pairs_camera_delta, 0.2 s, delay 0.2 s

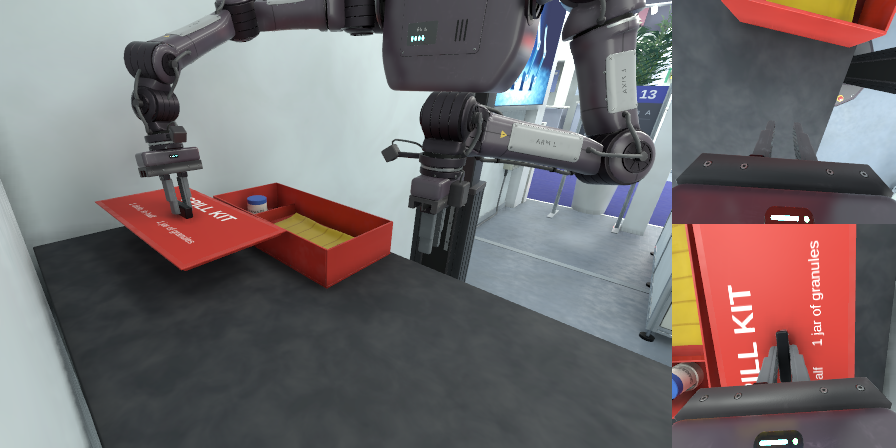R -331 -36 689, 12 96 25, -66 27 -71, 16. L 163 32 558, -2 92 38, 61 -29 74, 25. Base. Camera 354, 3 -92 -38

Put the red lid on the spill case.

R: position x=+78 y=-39 z=+19 rotation rx=+0.0 ry=+1.1 rz=+0.0 grip=-15 | L: position x=+0 y=+0 z=+0 rotation rx=+0.1 ry=+0.0 rz=+0.0 | base forward=+0 left=+0 turn_left=+0.0
